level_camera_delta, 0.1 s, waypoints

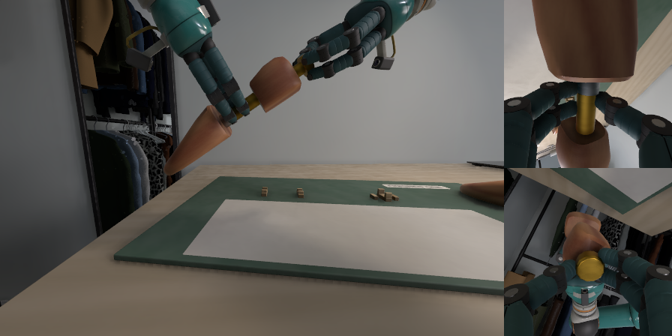R 84 -105 306, -84 55 -2, 27 39 -88, 19, tips 0 -18 144, 12 18 146, -12 17 147. L -27 -41 311, 47 76 44, -20 -39 90, 13, tips 0 14 145, 12 -16 145, -12 -16 145. Base. Head 0 10. Camera 145, 0 18 98, 100 0 0

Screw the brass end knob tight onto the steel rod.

R501501500455529503486t500520491i500485494m500484493 L500498500499501499487t500468481i500523490m500530482 B500500500 E495501
